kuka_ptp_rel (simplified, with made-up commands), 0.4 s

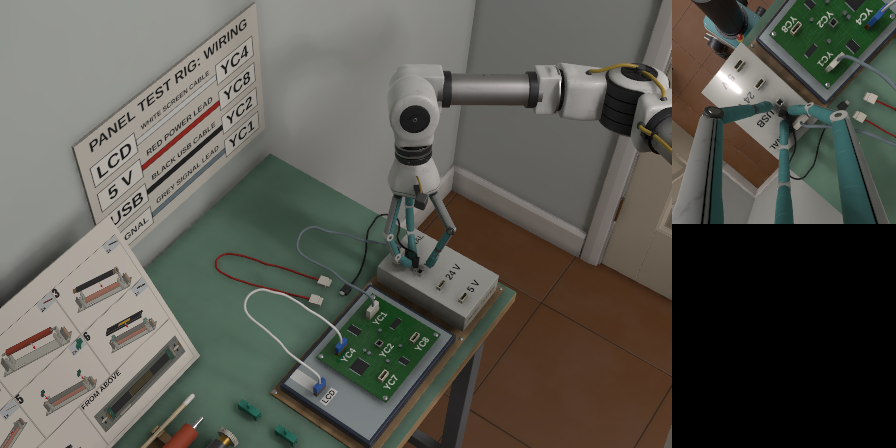R joints 68 50 -68 82 -89 94 -154, 526 -223 70, -18 22 -96, 98 7 -17, 25, tips 0 -27 200, 12 7 200, -14 8 200. Torso joints 390. Base. Camera 172 761 1437, 29 -56 -78, -89 -46 0

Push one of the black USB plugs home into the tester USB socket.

PTP_REL {A1 0.14, A2 -0.57, A3 -0.01, A4 -0.66, A5 -0.19, A6 -0.09, A7 -3.21}
GRIP(24.3)
